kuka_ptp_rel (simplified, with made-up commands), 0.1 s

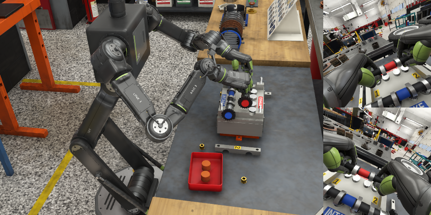R joints 44 28 -48 115 18 -75 61, 537 -50 183, 28 30 -91, 95 3 30, 0, tips 15 39 121, 16 58 123, 6 47 63, -10 42 56, -22 41 51. L joints 43 28 -49 116 17 -73 63, 536 46 184, 29 -33 -90, -95 1 -31, 0, tips 16 -37 123, 16 -57 124, 7 -46 62, -10 -43 56, -22 -42 51. Torso joints 462. Base. Camera 560 -1371 1026, -23 79 -57, 97 22 -7

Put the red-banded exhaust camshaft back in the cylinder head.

R: PTP_REL {A1 -0.68, A2 -0.21, A3 -0.36, A4 -1.96, A5 -1.16, A6 2.52, A7 -0.12}
L: PTP_REL {A1 -0.49, A2 -0.29, A3 -0.39, A4 -2.15, A5 -0.81, A6 2.43, A7 -0.34}
